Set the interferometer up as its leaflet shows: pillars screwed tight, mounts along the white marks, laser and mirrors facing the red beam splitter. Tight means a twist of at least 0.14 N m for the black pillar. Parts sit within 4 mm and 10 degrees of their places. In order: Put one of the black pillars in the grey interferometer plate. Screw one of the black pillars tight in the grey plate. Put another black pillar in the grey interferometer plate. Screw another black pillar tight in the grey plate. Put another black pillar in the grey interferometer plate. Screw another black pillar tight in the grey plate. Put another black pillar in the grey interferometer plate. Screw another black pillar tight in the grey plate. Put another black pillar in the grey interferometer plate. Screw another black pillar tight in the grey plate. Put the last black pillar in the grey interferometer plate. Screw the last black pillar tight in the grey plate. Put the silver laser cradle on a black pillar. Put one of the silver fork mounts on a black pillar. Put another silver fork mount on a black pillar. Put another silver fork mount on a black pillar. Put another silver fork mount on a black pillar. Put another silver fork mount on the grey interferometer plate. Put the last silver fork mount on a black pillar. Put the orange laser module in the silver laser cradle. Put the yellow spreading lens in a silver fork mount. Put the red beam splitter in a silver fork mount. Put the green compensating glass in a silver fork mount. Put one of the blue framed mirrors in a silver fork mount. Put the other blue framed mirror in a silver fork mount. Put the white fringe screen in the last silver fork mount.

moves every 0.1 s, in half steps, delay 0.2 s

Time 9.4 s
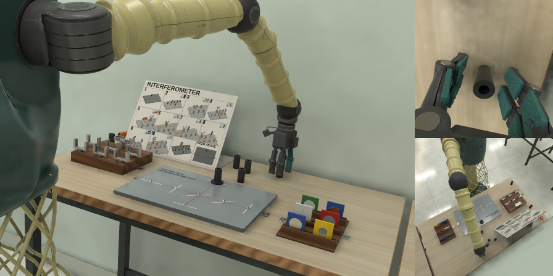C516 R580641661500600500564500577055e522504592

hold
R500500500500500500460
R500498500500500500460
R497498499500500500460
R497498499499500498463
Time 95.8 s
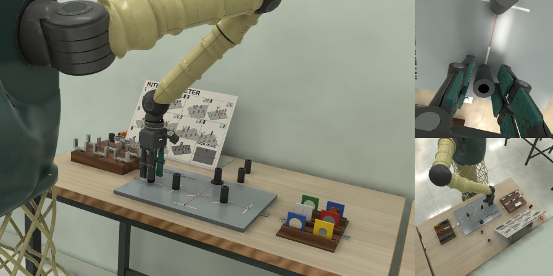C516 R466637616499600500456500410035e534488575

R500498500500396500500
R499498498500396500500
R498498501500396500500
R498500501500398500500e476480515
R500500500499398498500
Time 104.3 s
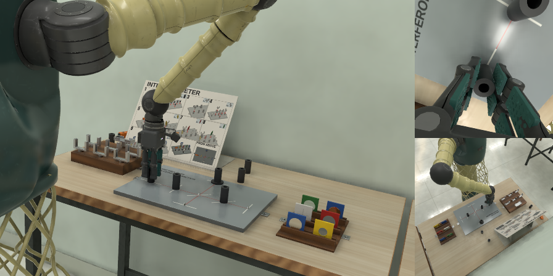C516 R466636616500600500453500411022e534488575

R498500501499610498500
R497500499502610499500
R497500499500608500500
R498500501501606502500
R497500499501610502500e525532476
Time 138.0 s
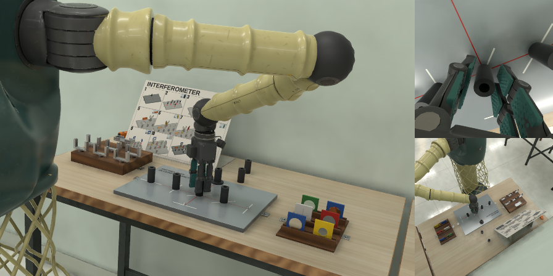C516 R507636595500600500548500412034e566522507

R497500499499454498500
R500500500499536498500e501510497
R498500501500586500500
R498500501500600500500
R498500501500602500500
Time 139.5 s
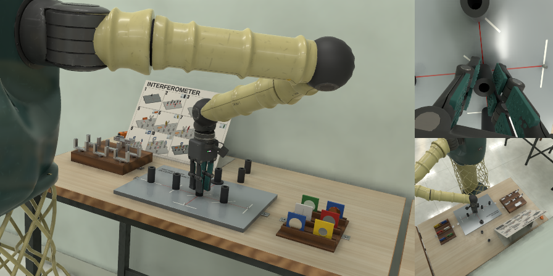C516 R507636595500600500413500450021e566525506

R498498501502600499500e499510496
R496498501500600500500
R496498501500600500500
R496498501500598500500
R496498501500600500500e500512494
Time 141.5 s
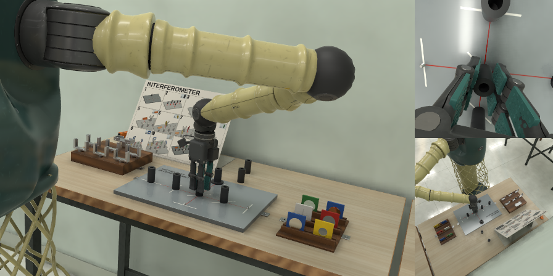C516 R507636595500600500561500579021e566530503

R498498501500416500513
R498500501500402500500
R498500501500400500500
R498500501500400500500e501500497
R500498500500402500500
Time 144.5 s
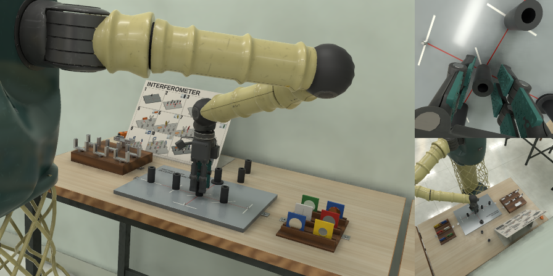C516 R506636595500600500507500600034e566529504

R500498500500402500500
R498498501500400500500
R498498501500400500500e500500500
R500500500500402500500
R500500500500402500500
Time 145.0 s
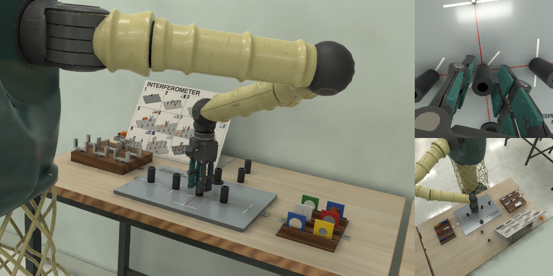C516 R506636596500600500422500563034e566527505

R500498500500402500500
R497500499500402500500
R498498501500400500500
R500498500500400500500e499498503
R500500500500402500500
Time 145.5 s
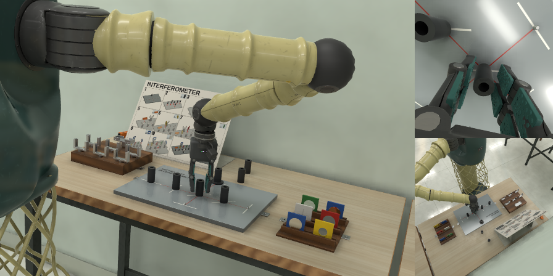C516 R506636595500600500403500474034e566525506

R499500498500402500500
R498498501500440500466
R498498501500518500500
R498500501499578498500e501510496
R500500500500598500500
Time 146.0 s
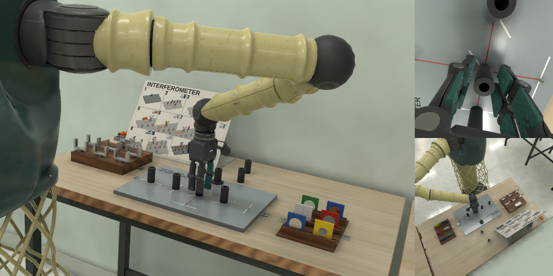C516 R506636596500600500443500418028e566524506

R498500501500600500500
R498500501500602500500
R498500501502604499500
R496500501502602499500
R498500501500600500500e501508496
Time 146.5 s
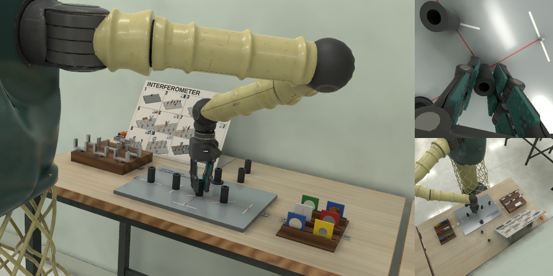C516 R507636595500600500401500485022e566526505

R498500501500602500500
R498498501501602502500
R496498501500602500500
R496498501500602500500e499510498
R496500501500600500500
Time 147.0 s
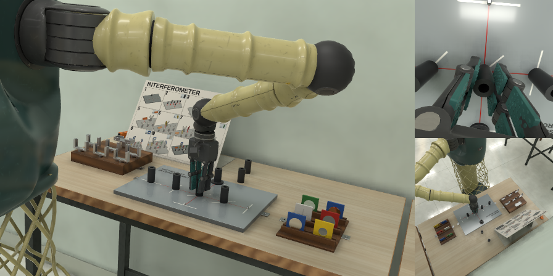C516 R507636595500600500437500578022e566527504

R496500501500604500500
R496500501502602499500
R496500501502588499500
R496498501501576502500e500508494
R497498503500554500500
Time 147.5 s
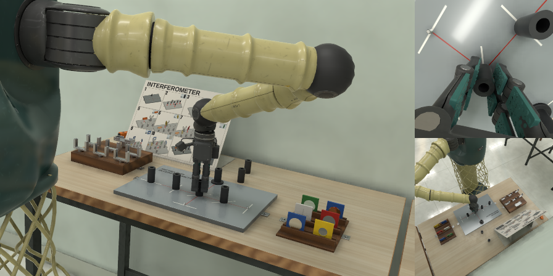C516 R507636595500600500524500597022e566529504

R496498501500536500500
R496498501502524499500
R496498501500518500500
hold
hold
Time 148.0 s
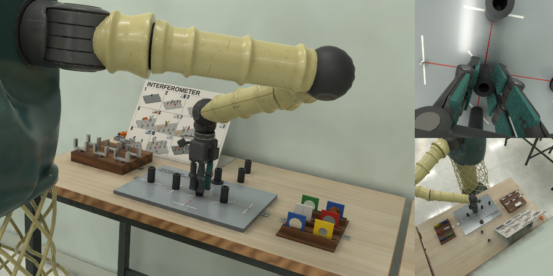C516 R507636595500600500557500582021e566530503

hold
R498498501500458500514
R498498501500416500513
R498500501500402500500
R498500501500400500500e501500497
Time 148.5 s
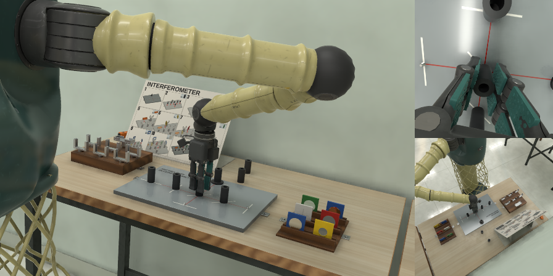C516 R507636595500600500543500590031e566529504

R497500499500400500500
R499500498500402500500
R499498503500402500500
R498498501500400500500
R500498500500400500500
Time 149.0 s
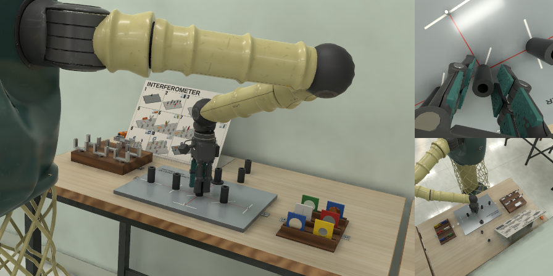C516 R507636595500600500452500588034e566528505

R499500498500402500500e500498500
R500500500500402500500
R500500500500402500500
R498498501500402500500
R498498501500402500500e501498497
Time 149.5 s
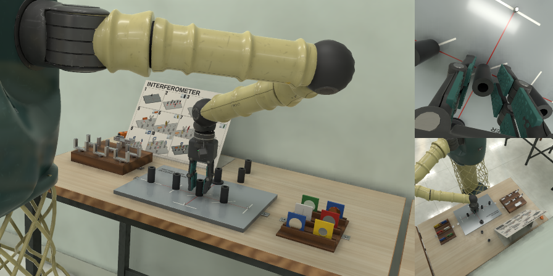C516 R507636595500600500401500512034e566526505

R500498500500400500500
R499500498500400500500
R498500501500402500500
R498500501500440500466
R498498501500520500500
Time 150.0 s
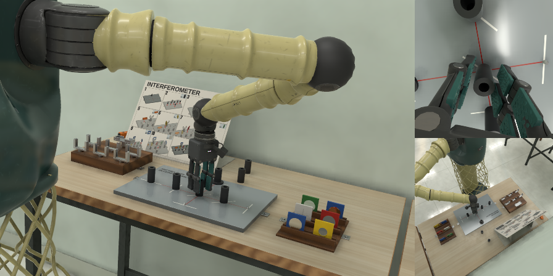C516 R507636595500600500433500426034e566524506

R500498500500578500500e500510494
R500498500500596500500
R498498501500600500500
R496500501500602500500
R498500501500602500500
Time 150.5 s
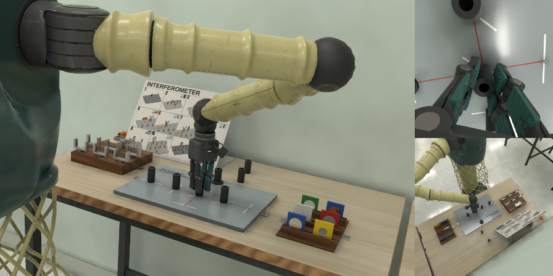C516 R507636595500600500410500457022e566526506

R498498501502602499500e500508494
R498498501502602499500
R497500503500604500500
R496500501498600501500e500508500
R496500501500600500500
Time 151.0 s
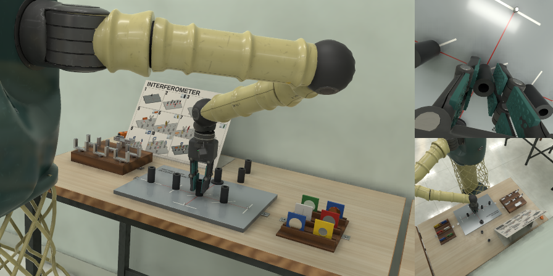C516 R507636595500600500413500549022e566527505

R498500501502602499500
R496498501503602501500
R496498501501604502500e500508494
R496498501500600500500
R496498501500588500500
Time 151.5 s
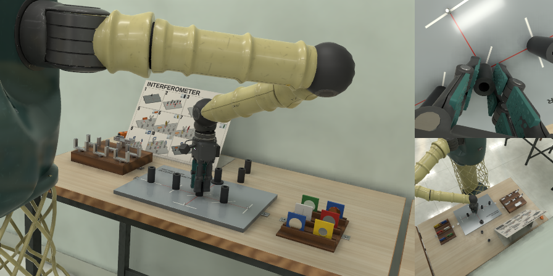C516 R507636595500600500490500599022e566529504

R498500501500576500500
R498500501500556500500
R496500501500538500500
R496500501500524500500
R496500501500516500500
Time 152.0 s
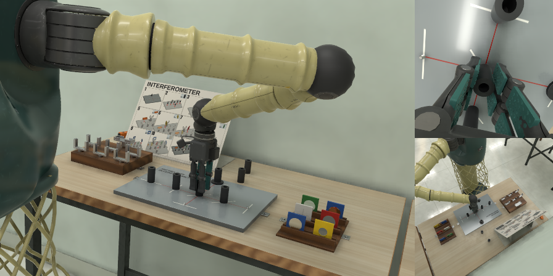C516 R507636595500600500554500584021e566529504

hold
R496500501500508500500
hold
hold
R498500501500504500500
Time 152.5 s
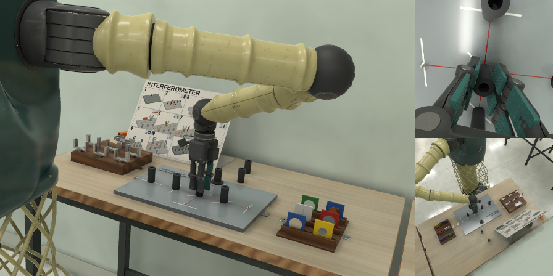C516 R507636595500600500561500579021e566529504

R498500501500506500500
R496500501500506500500
R496500501500506500500
hold
hold
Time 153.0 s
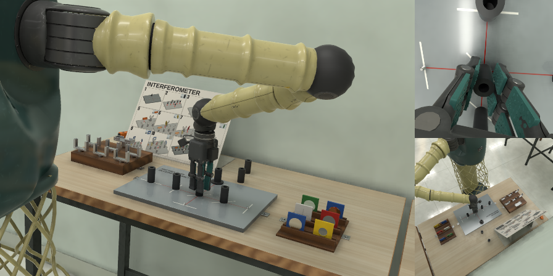C516 R507636595501600500565500576021e566529504

R498498501501502502514
hold
hold
R498500501
R498498501
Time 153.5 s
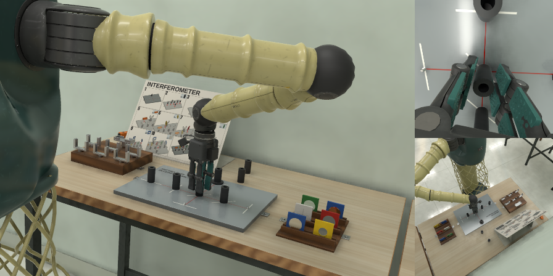C516 R507636595500600500566500575036e566529504

R498484501
R500468500e500498487
R499452498e502492480
R497446499e502490480
R498452501
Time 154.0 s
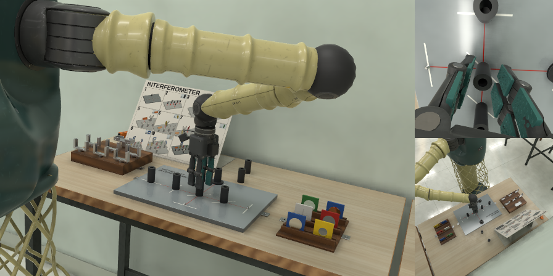C516 R507630595500600500566500575035e566528501

R498466501
R500482500
hold
hold
hold
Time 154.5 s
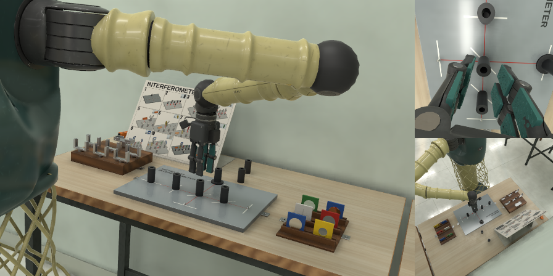C516 R507622595500600500566500575035e566526498

B501500499
B501500490
B500500473
R501498496 B500500457
R500498494502500499500 B500500446
B500500442
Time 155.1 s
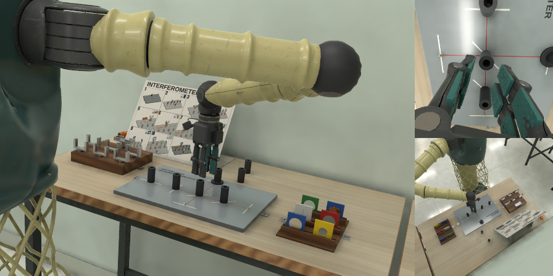C516 R510622591500600500569500573035e566526492

R498500501 B500500446
B500500456
B500500472
R499498503
R498498505
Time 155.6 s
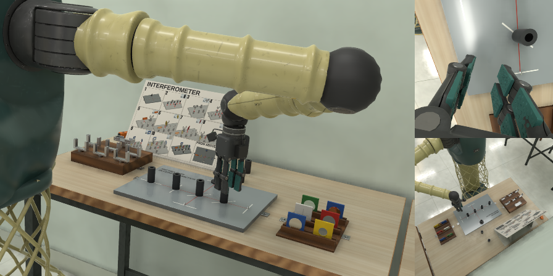C516 R528622561500600500582500557035e561526451

hold
hold
hold
R498500501
hold
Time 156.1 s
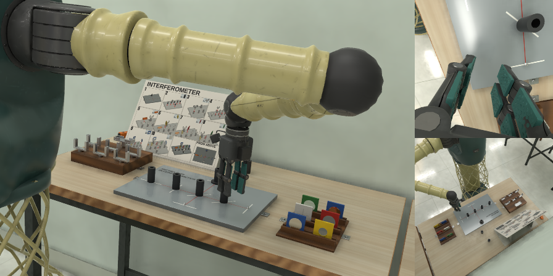C516 R528622560500600500583500556035e561526451

hold
hold
hold
R500500513500486500520
R504500528500470500500
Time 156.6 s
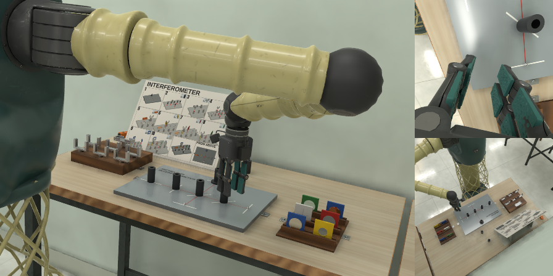C516 R528622560500600500583500556035e561526451

R508500546500454500500
R511500562500440500500
R512502574500424500500
R515502584499412498500e509502584
R517502589501406497500
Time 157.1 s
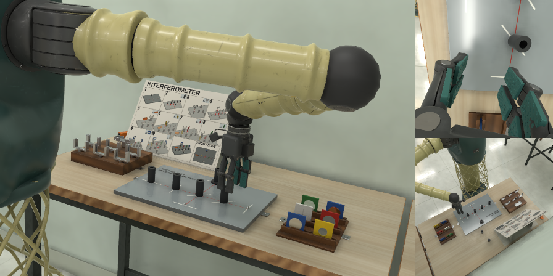C516 R530622572500600500553500585055e564526465

R516502592500406500500
R516500592500406500500
R515500590502406499500e496498584
R514502588502406499500e493504581
R516502588502408499500e491502577
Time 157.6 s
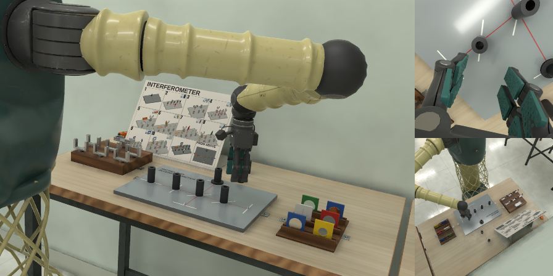C516 R535623596500600499467500594055e565525490

R516502588502410499500e489500576
R516500588502410499500e485504577
R514498586502410499500e483506576
R513502585502412499500
R512504574501420497500
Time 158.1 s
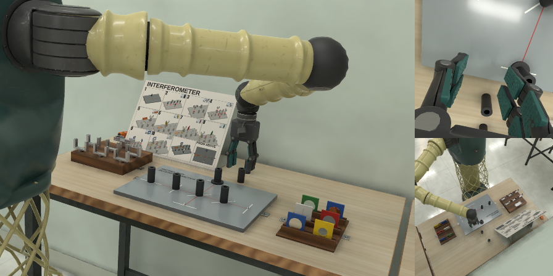C516 R540624618499600499410500543055e562525508

R513502566501430497500
R509502550502446499500
R506500534502462499500
R502498518502480499500
hold
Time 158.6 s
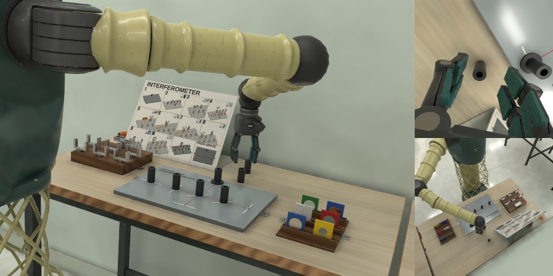C516 R543624638500600499403499474055e557527526

hold
hold
hold
R499500498
R499500496
